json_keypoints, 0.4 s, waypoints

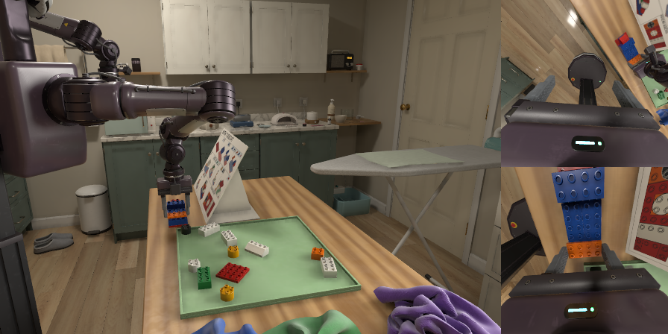R 359 -209 47, 0 0 -100, 71 -71 0, 63. L 370 66 370, 0 0 -100, 0 -100 0, 110. Base. Camera -440 -956 497, 84 48 -27, 49 -87 -1
{"right": {"points": [359.4, -208.2, 167.1, 329.8, -179.4, 47.1, 388.3, -238.0, 47.1]}, "left": {"points": [370.0, 65.8, 489.6, 369.8, 1.0, 369.5, 369.8, 131.0, 369.7]}, "base": [0.0, 0.0, 0.000]}

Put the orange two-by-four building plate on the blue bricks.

{"right": {"points": [361.1, -207.2, 163.1, 334.4, -181.3, 43.1, 387.1, -234.0, 43.1]}, "left": {"points": [370.0, 65.6, 489.8, 369.7, 0.8, 369.7, 369.7, 130.8, 370.0]}}
